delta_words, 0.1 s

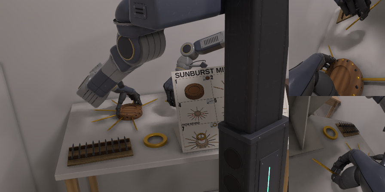R 87 619 1295, 0 100 -1, -76 0 -65, 1, tips 15 39 124, 24 55 125, 7 55 125, -11 43 56, -22 41 51. L -128 648 1347, 1 100 0, -76 1 -65, 96, tips 16 18 120, 21 -111 122, 4 -109 125, -13 -104 122, -28 -101 104. Base. Camera 1479, -4 40 91, 100 9 0

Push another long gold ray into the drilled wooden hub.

R left 49 down 6 near 21 ccw 6 tipleft 1 close 1t501511496i499495498m499494497r500500500l501499500 L left 1 down 2 near 1 tipaway 0t494490502i500513504m500508501r500502500l500500500 B500500500
